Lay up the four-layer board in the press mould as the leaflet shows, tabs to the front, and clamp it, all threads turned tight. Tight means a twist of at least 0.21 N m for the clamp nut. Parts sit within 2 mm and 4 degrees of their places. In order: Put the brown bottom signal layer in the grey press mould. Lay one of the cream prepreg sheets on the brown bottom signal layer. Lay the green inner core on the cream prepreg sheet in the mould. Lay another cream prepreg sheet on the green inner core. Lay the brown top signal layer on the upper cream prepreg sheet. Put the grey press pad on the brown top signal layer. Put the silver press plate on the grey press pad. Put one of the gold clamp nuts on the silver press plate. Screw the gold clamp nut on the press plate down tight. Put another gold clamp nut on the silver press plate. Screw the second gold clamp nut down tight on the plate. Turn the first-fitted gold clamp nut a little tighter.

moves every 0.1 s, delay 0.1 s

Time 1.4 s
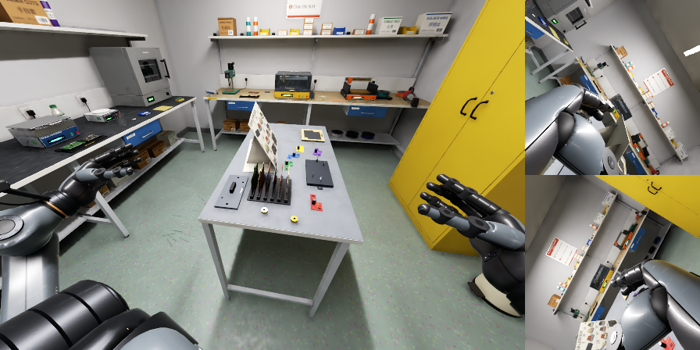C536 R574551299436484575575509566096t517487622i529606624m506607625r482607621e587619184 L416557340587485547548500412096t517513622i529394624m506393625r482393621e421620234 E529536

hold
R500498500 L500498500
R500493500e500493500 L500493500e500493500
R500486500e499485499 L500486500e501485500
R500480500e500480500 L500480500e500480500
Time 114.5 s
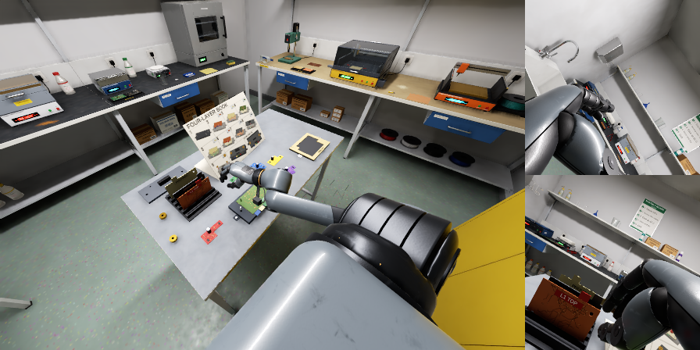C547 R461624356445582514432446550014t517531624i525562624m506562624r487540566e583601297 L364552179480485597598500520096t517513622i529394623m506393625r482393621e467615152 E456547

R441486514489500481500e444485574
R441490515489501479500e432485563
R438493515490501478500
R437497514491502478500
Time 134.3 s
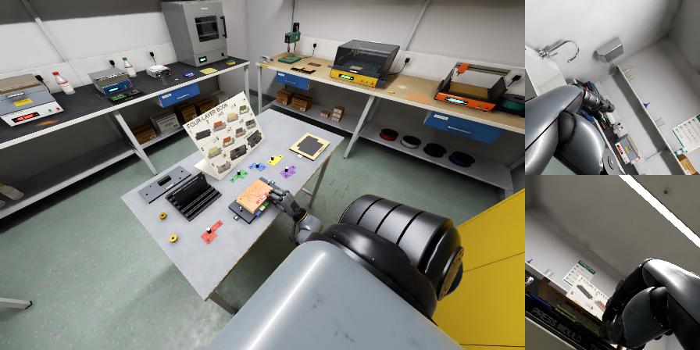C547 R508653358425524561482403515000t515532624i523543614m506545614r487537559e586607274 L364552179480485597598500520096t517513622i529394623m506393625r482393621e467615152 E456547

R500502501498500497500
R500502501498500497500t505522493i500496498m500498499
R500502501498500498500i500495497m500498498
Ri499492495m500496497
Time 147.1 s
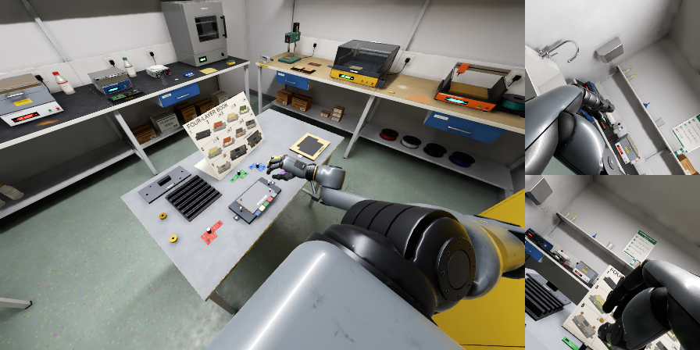C547 R511623364434568531437427527014t517531624i525561624m506562624r487540566e605581277 L364552179480485597598500520096t517513622i529394623m506393625r482393621e467615152 E456547

Ri500501500 B500500499
B496500490
B490500473
R502500498 L501500499 B484500454
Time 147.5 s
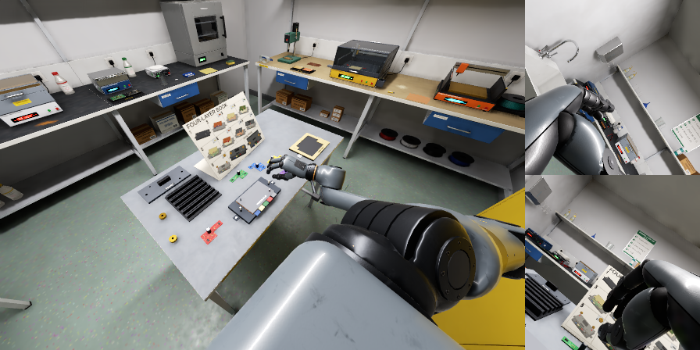C547 R511624363433568531438427527015t517531624i525562624m506562624r487540567e607581274 L364553179480486597598500520096t517513622i529394623m506393625r482393621e468615151 E456547

R504499498 L503499499 B480501440
R504499498 B479501435
B479501437
B483501449
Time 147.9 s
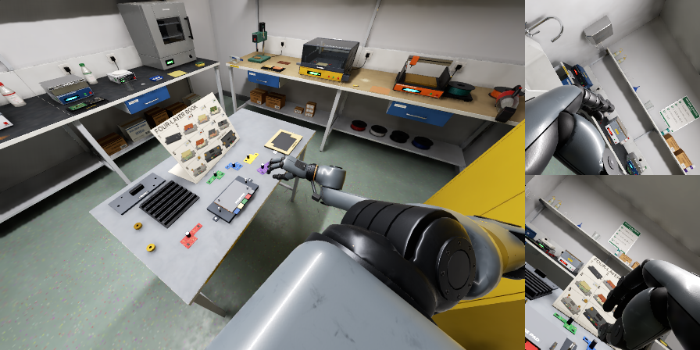C547 R511624364433568531438427527015t517531624i525562624m506562624r487540567e607581273 L364552179480485597598500520096t517513622i529394623m506393625r482393621e466615152 E456547

B489501465
R497500501 B496500484
L498500501 B508500495
R497501502 L498500500 B524500494
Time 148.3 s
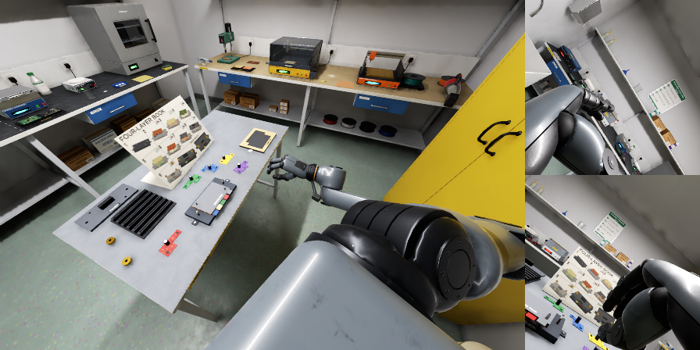C547 R511623364433568531438426527015t517531624i525562624m506562624r487540567e604581278 L364552179480485597598500520096t517513622i529394623m506393625r482393621e466615154 E456547

B536500489
B539500488
B532500490
B517501495
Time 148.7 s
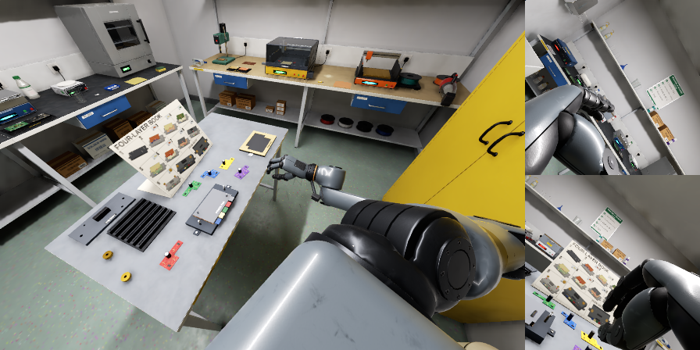C547 R511624363433568531438427527015t517531624i525562624m506562624r487540567e605581276 L364553179480486597598500520096t517513622i529394623m506393625r482393621e467615152 E456547

hold
hold
hold
hold
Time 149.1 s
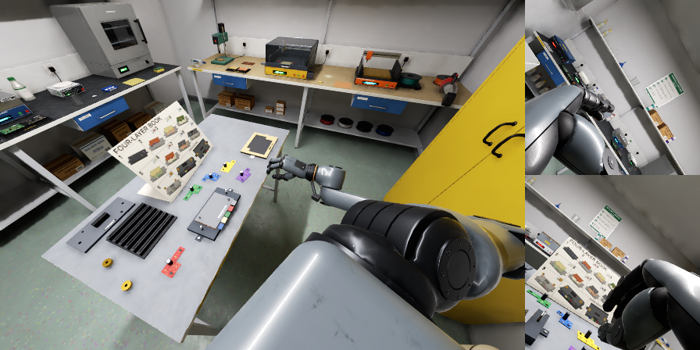C547 R510623364433568531438426527015t517531624i525562624m506562624r487540567e604581278 L364552179480485597598500520096t517513622i529394623m506393625r482393621e466615153 E456547

hold
hold
hold
hold
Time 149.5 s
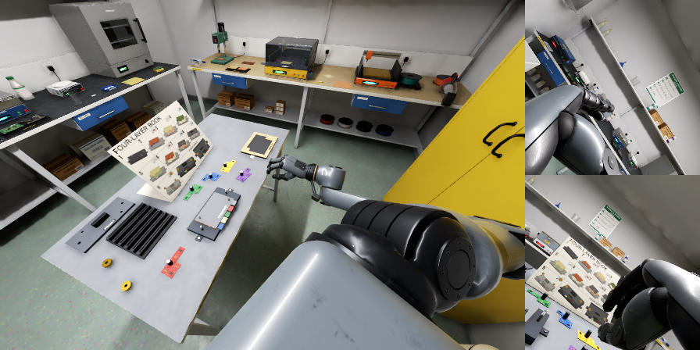C547 R511624363433568531438427527015t517531624i525562624m506562624r487540567e605581276 L364552179480485597598500520096t517513622i529394623m506393625r482393621e468615151 E456547

hold
B500500500
R499505501e500504500 L499504502e500504500
R500511500e500512500 L500511500e500512500
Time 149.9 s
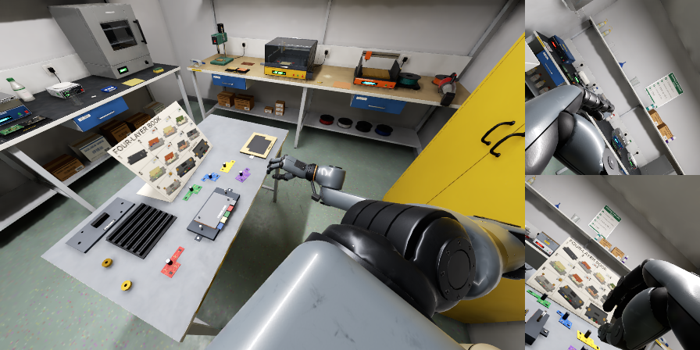C547 R511624364433568531438427527015t517531624i525562624m506562624r487540567e605581276 L364552179480485597598500520096t517513622i529394623m506393625r482393621e467615152 E456547

R501517500e500518500 L501518499e500518500
R500518500e500519500 L500519499e500520499
R499516500e500516500 L500515500e499516499
R500508500e500508500 L499508501e500508500
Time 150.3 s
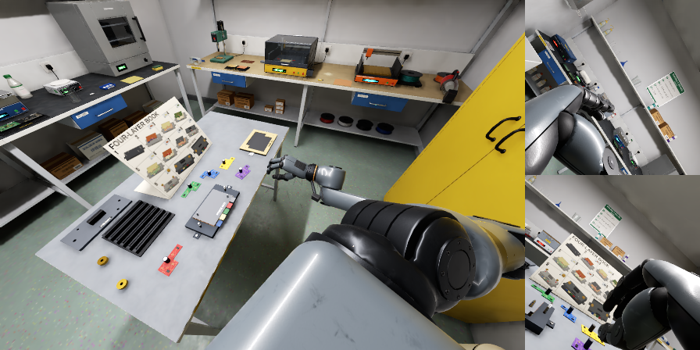C547 R510624364433568531438426527015t517531624i525562624m506562624r487540567e605582277 L364552179480485597598500520096t517513622i529394623m506393625r482393621e467615152 E456547

Le500502500
hold
L501500499
hold
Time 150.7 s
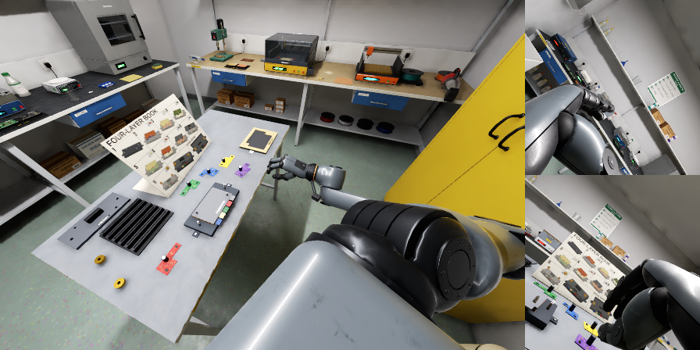C547 R511623364433568531438427527015t517531624i525562624m506562624r487540567e605581276 L364552179480485597598500520096t517513622i529394623m506393625r482393621e467615152 E456547

hold
E513500
E540498
E575496
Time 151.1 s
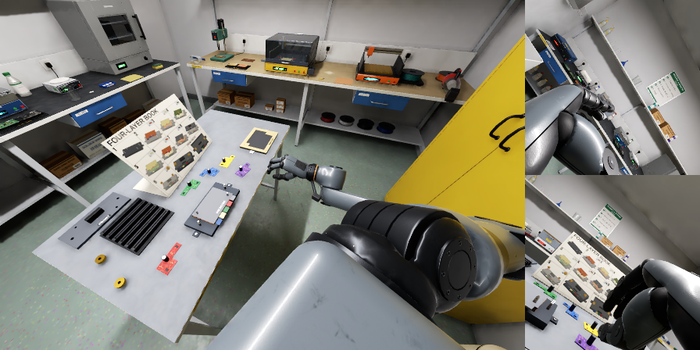C547 R515623363434568533438427529015t517531624i525562624m506562624r487540567e606581273 L363552183483485597599500517096t517513622i529394623m506393625r482393621e465615153 E458547

E605494
E622493
E624493
E608494
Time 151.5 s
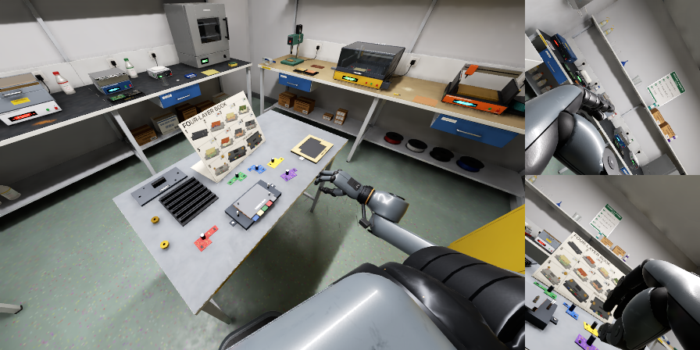C545 R573624344455568558457427552015t517531624i525562624m506562624r487540567e617581223 L358553246527485595596500473096t517513622i529394623m506393625r482393621e438615175 E483546

E578496
hold
hold
hold
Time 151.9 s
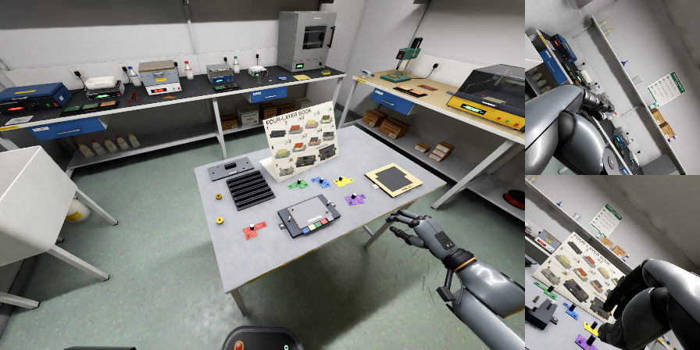C544 R607624314476568569476427564015t517531624i525562624m506562624r487540567e610582185 L373553291556485581582500443096t517513622i529394623m506393625r482393621e425616198 E502545

hold
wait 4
Lr501507501
Lr503532498
Lr505561475
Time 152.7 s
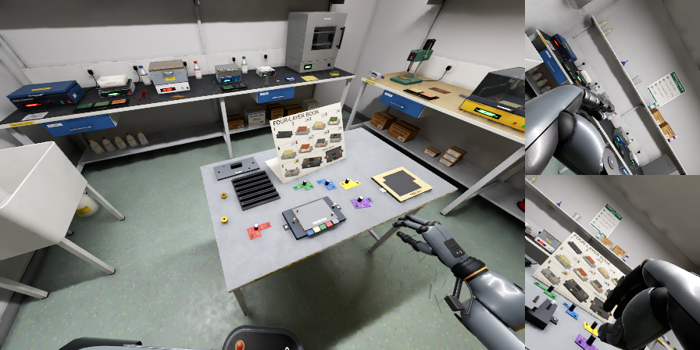C544 R608625312477568570477427564015t517531624i525562624m506562624r487540567e610582184 L374553292557485581582500442096t517513622i529394623m506393625r482397622e425616199 E503545

Lr504558450
Lr502535452
hold
hold
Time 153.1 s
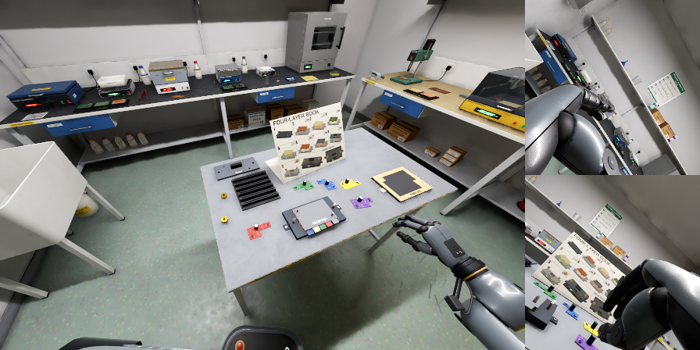C544 R608625312477568570477427564015t517531624i525562624m506562624r487540567e610582184 L374553292557485581582500442096t517513622i529394623m506393625r487460574e425616199 E503545

Lr500500495
R501498506499496500500 L500500503500501497500t500495501i500504501m500505500r500499496
R503492517498487499500 L500500508501504492500t500490502i499510501m500511500
R505487526497480498500 L501499513502506488500t500487502i499511501m500512500
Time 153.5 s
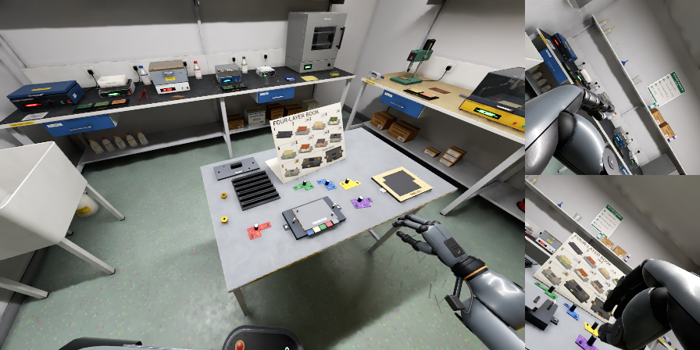C544 R609624314473568568474427563015t517531624i525562624m506562624r487540567e615579190 L374553293558483580581497441096t517511622i529396624m506395625r487460567e424616200 E503545

R506485531496476498500 L502499516503507485500t500488501i499512500m500512500
R506485532495475498500e529467566 L502499516503508484500i499511500m500512500
R506483530496477497500e519474563 L501499517503509481500i499512500m500512500
R506484525497481497500 L501498520503510478500i499512500m500512500
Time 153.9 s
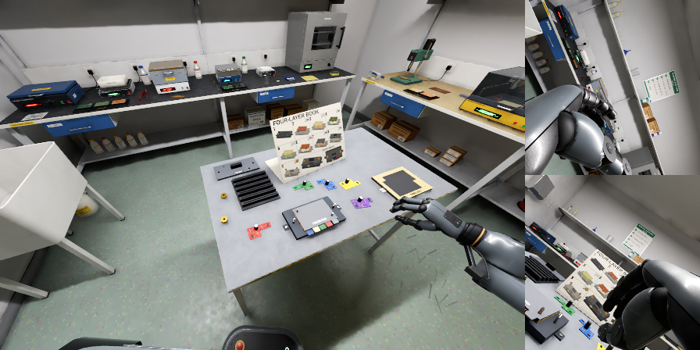C544 R610617327454573550450432553015t517531624i525562624m506562624r487540567e628566217 L374552299561466572571482432069t517497626i527412625m506411625r487460567e420617204 E503545

R504489517497487498500 L501498522504511476500t500498498i499512500m500512500
R501494508498494499500 L502498523504511475500t500493499i499506500m500510500
L503498523504512475500t500489500i500505500m500505500
L504498522504512475500t500489500i500503500m500503500
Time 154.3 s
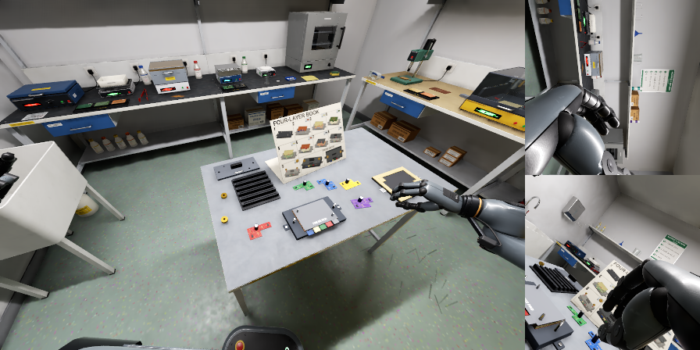C544 R611614332448576540440435546015t517531624i525562624m506562624r487540567e629565226 L375550309554440559547464420052t517493624i526424625m506425625r487460567e418618211 E503545

L505498523503511475500t500489500
L506499525503511475500t500493499i500505499m500505499r500500499
L507499526502512476500t500499500i500501500m500501500r500500499
L509500526501513476500t499500500r500499500
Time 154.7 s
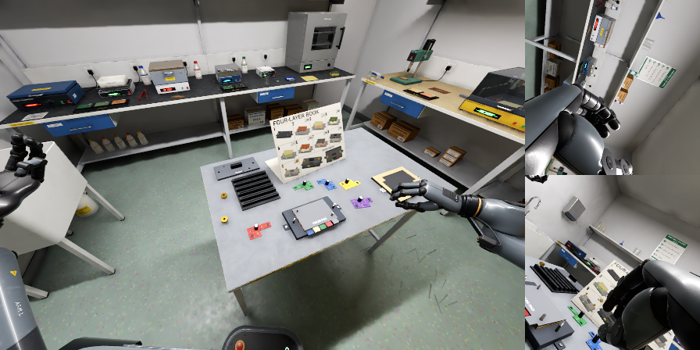C544 R611614332448576540440434546015t517531624i525562624m506562624r487540567e629565226 L377549319537420546516456412036t517481623i526428624m506428624r487460566e419620220 E503545

R500500500 L511501526500513475500t500490499i500504500m500503499r500500499
L512501527500512475500t500498500i500499500m500499500r500500501
L513502527499513476500t500499500
L515503528498514476500
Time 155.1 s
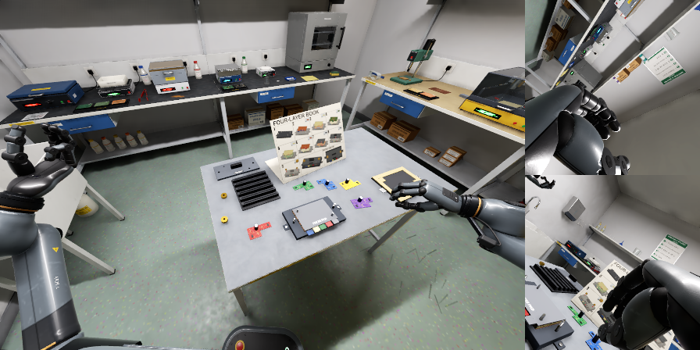C544 R611614333448576540440434546015t517531624i525562624m506562624r487540567e629565226 L380549331513410541481457412031t517477623i526429625m506429624r487460566e420622227 E503545

L517503529497514476500
L517504529497514477500
L519505529496515477500
L520505530495515477500
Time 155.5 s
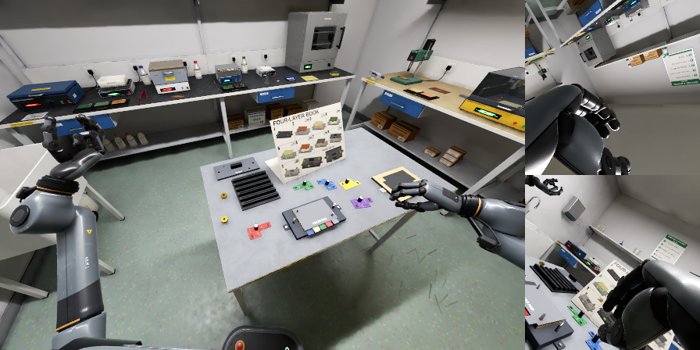C544 R611614333448576540440434546015t517531624i525562624m506562624r487540567e629565226 L387551344489411544448467421036t517479623i526427625m506427624r487460567e421622234 E503545

L521506531495515478500
L522507531494516478500
L523508530494516478500
L525508529493516478500
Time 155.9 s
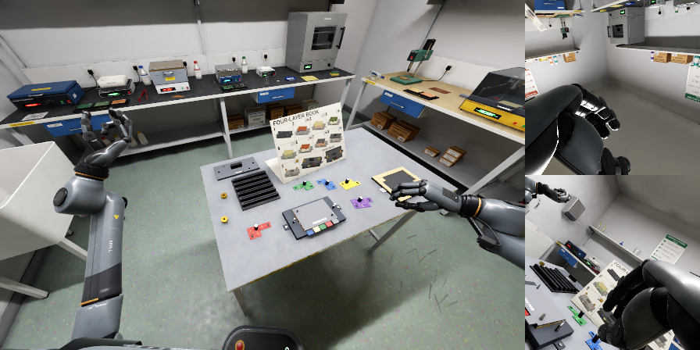C544 R611614332448576540440434546015t517531624i525562624m506562624r487540567e628565226 L396554358472422556422484439036t517479623i526427625m506427624r487460567e421622241 E503545

L527509529492516478500
L528509528492516479500
L530510527491516479500
L531511526490515479500
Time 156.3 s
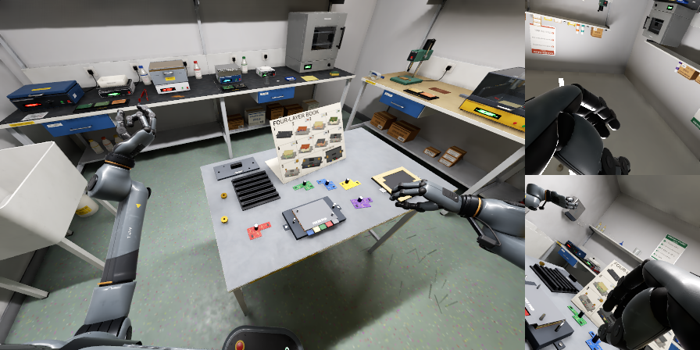C544 R611614333448576540440434546015t517531624i525562624m506562624r487540567e628565226 L407559372464441572408507461036t517479623i526427625m506427624r487460567e421620248 E503545

L532512525489515479500
L534512524488515480500
L536513523488515480500
L537514522487515480500
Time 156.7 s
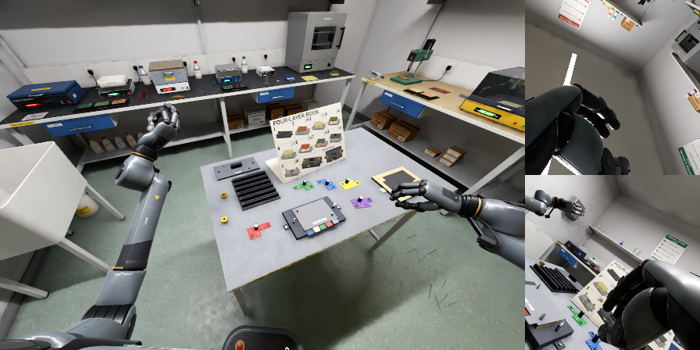C544 R611614333448576540440434546015t517531624i525562624m506562624r487540567e629565226 L422565384467466588408532478036t517479623i526427625m506427624r487460567e420618255 E503545

L539515520486515481500
L541516519485515482500
L541517518484514482500
L541518518483513482500
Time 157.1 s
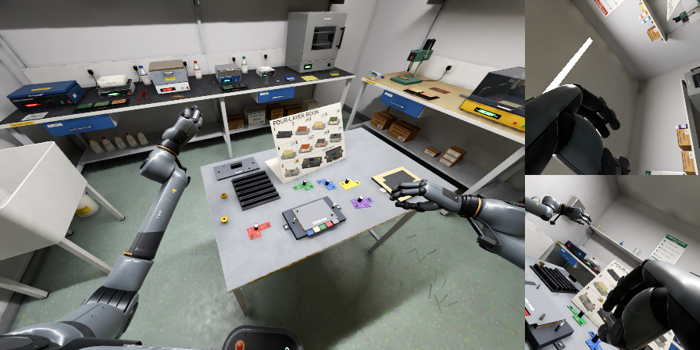C544 R611614333448576540440434546015t517531624i525562624m506562624r487540567e629565226 L440573393483494598417555489036t517479623i526427625m506427624r487460567e419615262 E503545

L540519516483513482500
L539520515483512482500
L538522514481511482500
L536523513480510483500
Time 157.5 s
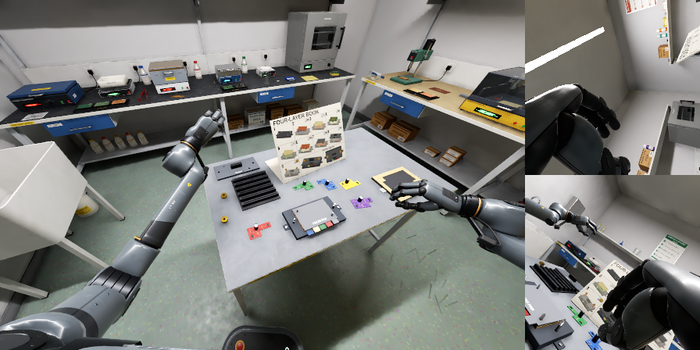C544 R611614333448576540440434546015t517531624i525562624m506562624r487540567e628565226 L459583401503522597434573485036t517479623i526427625m506427624r487460567e419611270 E503545

L534524511479508483500
L532525509479507484500
L530526507478505485500
L527528506476504486500
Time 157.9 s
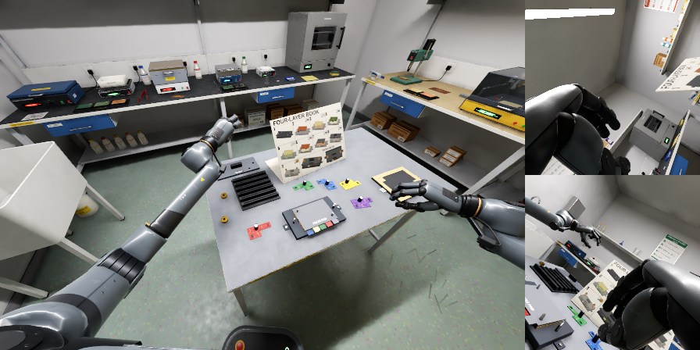C544 R611614332448576540440434546015t517531624i525562624m506562624r487540567e628565226 L474595405523548584451581467036t517479623i526427625m506427624r487460567e420606277 E503545

L523528505476502486500
L517528504476500486500
L512528505476497486500
L505526506477494487500
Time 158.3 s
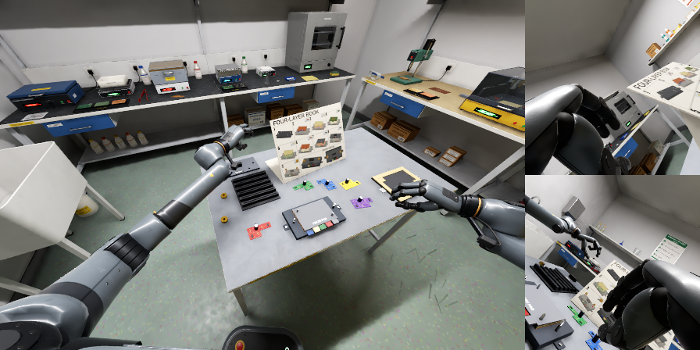C544 R611614332448576540440434546015t517531624i525562624m506562624r487540567e628565226 L484609407538568562468573439036t517479623i526427625m506427624r487460567e422602283 E503545

L500526507477492487500
L494525508477490488500
L489523509478487488500
L485522509479485489500
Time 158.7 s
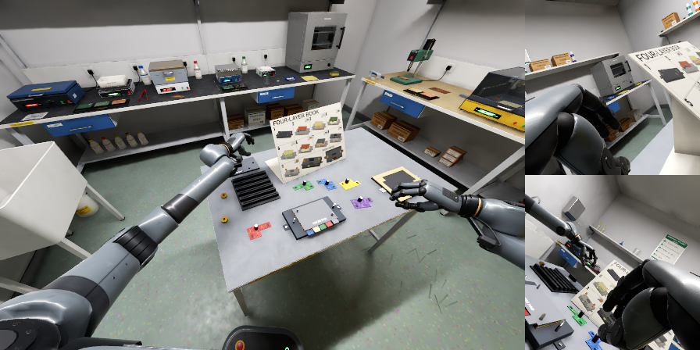C544 R611614333448576540440434546015t517531624i525562624m506562624r487540567e628565226 L483621410546578542491551414036t517479623i526427625m506427624r487460567e427601286 E503545

L481521509480485490500
L478519510480484491500
L475519510481483492500
L476519510482483492500
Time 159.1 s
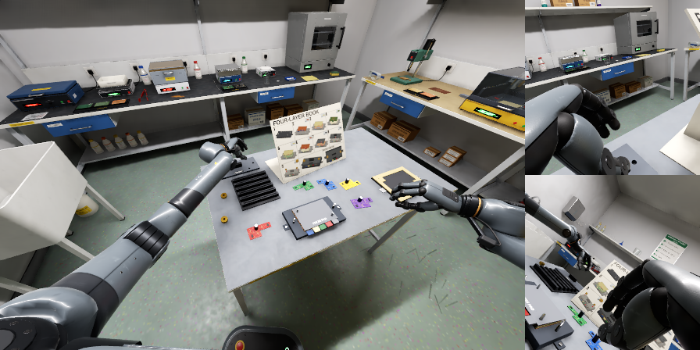C544 R611614333448576540440434546015t517531624i525562624m506562624r487540567e628565226 L475630414551581528520521404036t517479623i526427625m506427624r487460567e433599290 E503545

L479521508485486494500
L486522505490490497500
L492517502495495499500
hold
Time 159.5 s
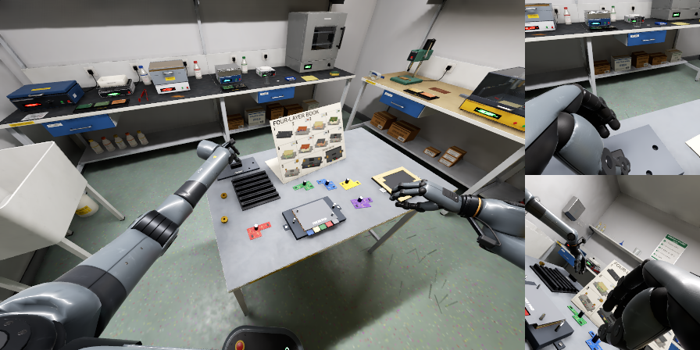C544 R611614332448576540440434546015t517531624i525562624m506562624r487540567e628565226 L467640416553582522538500408036t517479623i526427625m506427624r487460567e438596293 E503545

L499500500
L500500500
hold
hold
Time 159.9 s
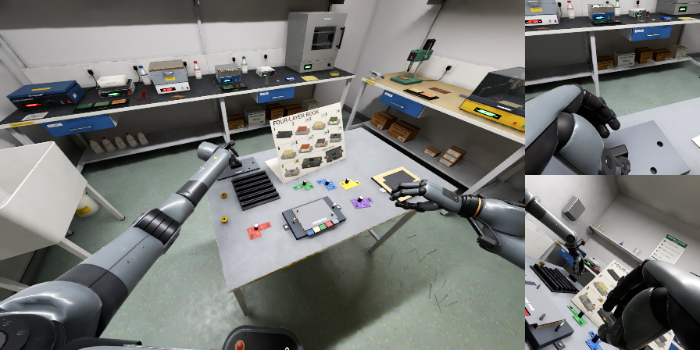C544 R611614333448576540440434546015t517531624i525562624m506562624r487540567e629565226 L467640416553582522539500408036t517479623i526427625m506427624r487460567e438596294 E503545

L497506501501499500500t500499500i500502500m500501500
L494512502501498500500t501491499i500504499m500504499r500500499
L495515501t500498500i500502500m500502500
L498514501t500495500i500503500m500502500
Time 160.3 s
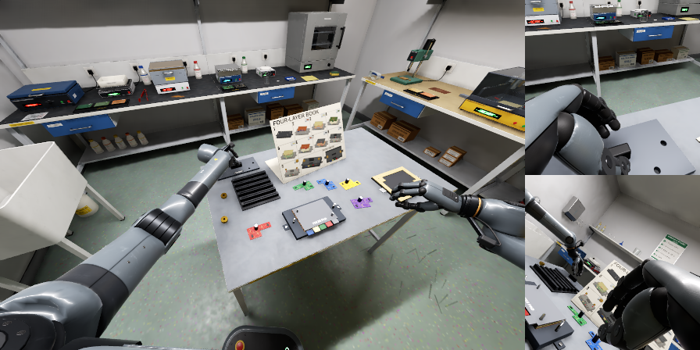C544 R611614333448576540440434546015t517531624i525562624m506562624r487540567e629565226 L465644417553582523540500408030t517476623i526429624m506429624r487460567e439595294 E503545

L500513500t501485496i499508498m500507498r500500498
L500511500t500499500i500501500m500501500r500500501
L500507500t501491498i500504499m500505499r500500499
Lt499509502i500497501m500497501r500500501
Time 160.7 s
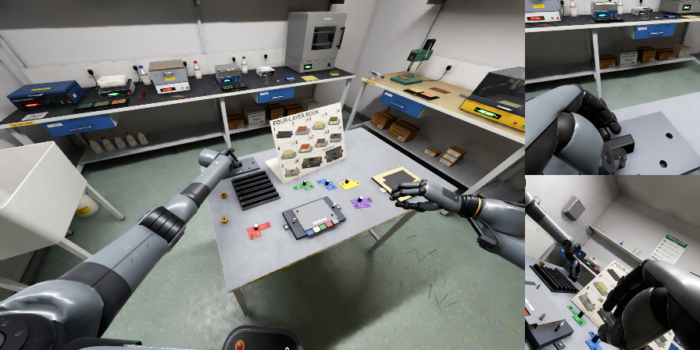C544 R611614333448576540440434546015t517531624i525562624m506562624r487540567e628565226 L465649417553582523540500408019t517469622i525434624m506433623r487460566e442595295 E503545

Li500498501m500498501
Lr500500501
Lt500499501i500501501m500502501
Lt500494500i500505500m500504500
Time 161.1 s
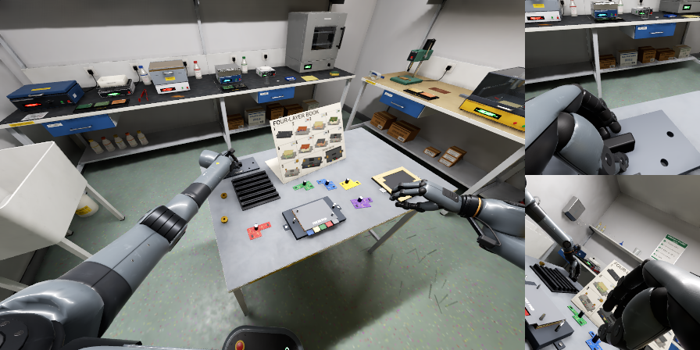C544 R611614332448576540440434546015t517531624i525562624m506562624r487540567e629565226 L465650417553582523540500408028t516476624i526431625m506431624r487460566e442595295 E503545

Li499506500m500505500
Lt500494500i499506500m500505500
Lt500495500i499506500m500505500
Lt500496500i499506500m500505500
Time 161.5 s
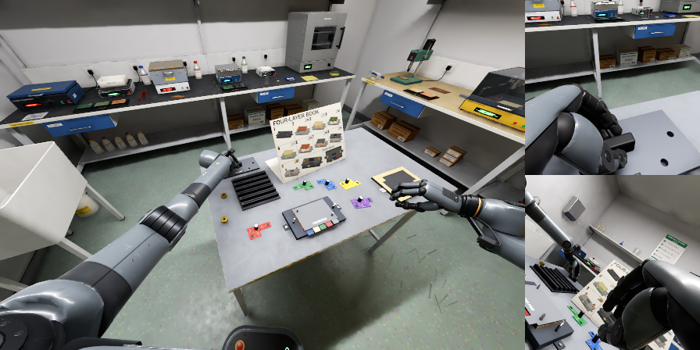C544 R611614333448576540440434546015t517531624i525562624m506562624r487540567e629565226 L465650417553582523540500408015t517469624i525437625m506437625r487460567e442595295 E503545

Lt500500499i500501500m500503500
Lt501487496i499508497m500505497r500500499
Lt503474490i499514494m500511494r500500497
Lt505465484i498519492m500515492
Lt505467485r500500497
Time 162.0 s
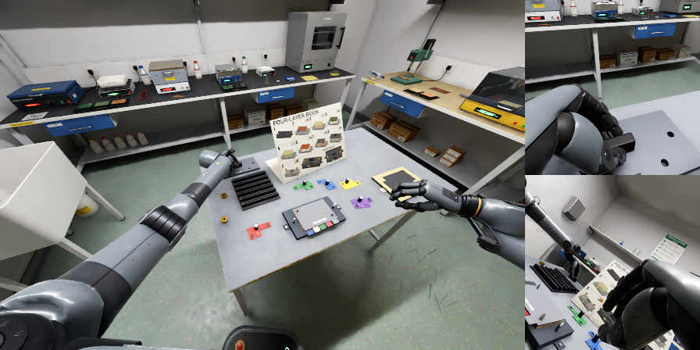C544 R611614332448576540440434546015t517531624i525562624m506562624r487540567e628565226 L465650417552582523540500408010t516466623i525440625m506439624r487460565e442595295 E503545

Lm500515493r500500497
hold
Lr500500497
hold
Lr500500497
L499499500
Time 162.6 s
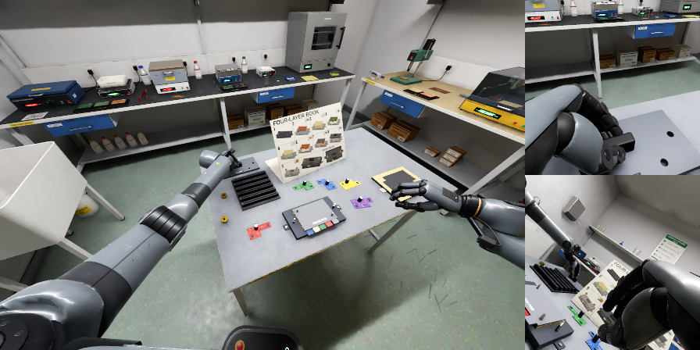C544 R611614332448576540440434546015t517531624i525562624m506562624r487540567e628565226 L465650417552582523540500408010t516466623i525440625m506439624r487460560e442595295 E503545

L499494500
L499487500r500499498
L500476500
L502467498
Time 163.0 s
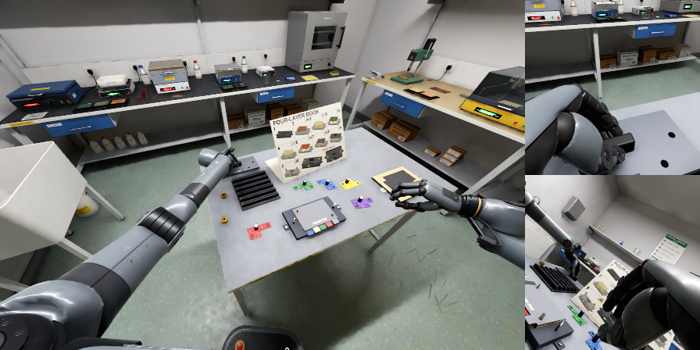C544 R611614332448576540440435546015t517531624i525562624m506562624r487540567e629565226 L465645417552582523540500408010t516466623i525440625m506439624r487459557e440596293 E503545

L509460488m500516492r500498499
L517457476
L525461465
L532466457
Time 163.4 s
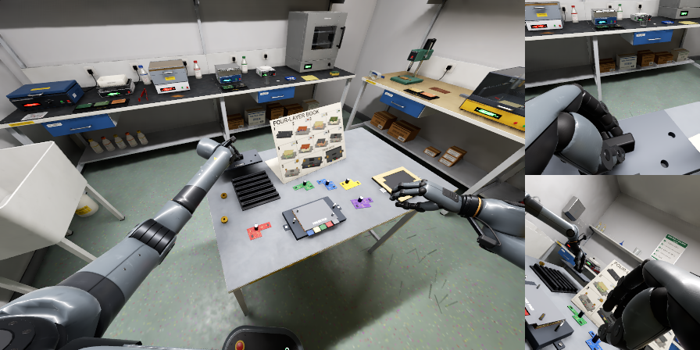C544 R611614332448576540440434546015t517531624i525562624m506562624r487540567e629565226 L471629408552582524540501409010t515466623i525440625m506439624r486457556e434603286 E503545

L536470454e497520478
L537473454500501499500e500516481
L539477455
L540481457
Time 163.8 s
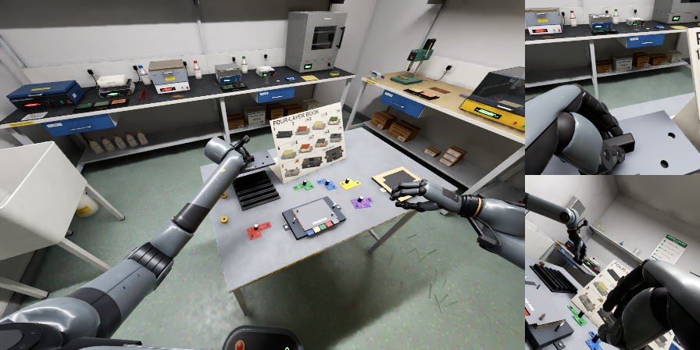C544 R611614332448576540440434546015t517531624i525562624m506562624r487540567e629565226 L488618388552582524540501408010t515466623i525440625m506439624r486457556e435611277 E503545

L542486458
L543490460e508506492
L544494462e503502497
L544499464e503500501
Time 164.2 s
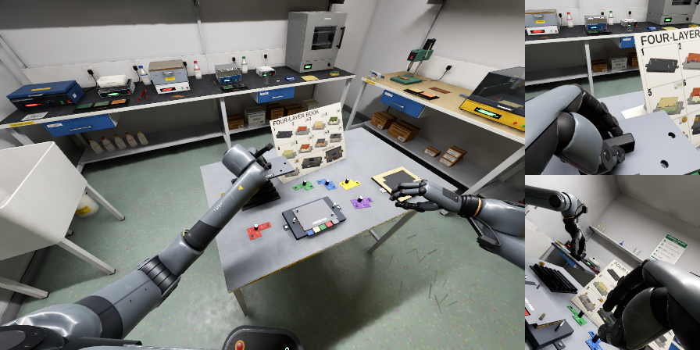C544 R611614332448576540440434546015t517531624i525562624m506562624r487540567e628565226 L506614371552582524540501408010t515466623i525440625m506439624r486457556e438614273 E503545

L545503465499502500500t507468485e506500502
L545506467e507498505
L544509471e507495508
L543513473500501500500e506492513
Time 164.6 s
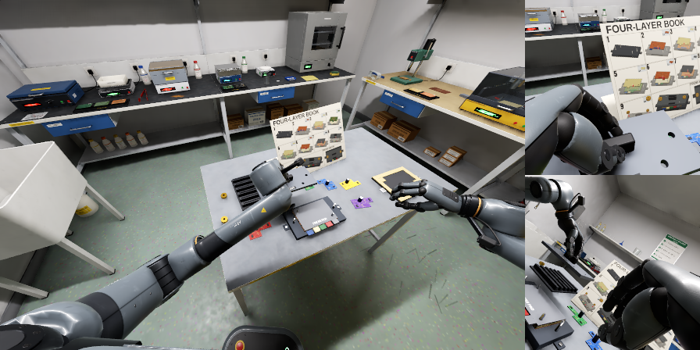C544 R611614332448576540440434546015t517531624i525562624m506562624r487540567e628565226 L526618357553582523539500408010t516466623i525440625m506439624r486457556e442613275 E503545

L542516475e505487518
L539518477500501500500e508485519
L538521479e516491511
L536524481e523500501
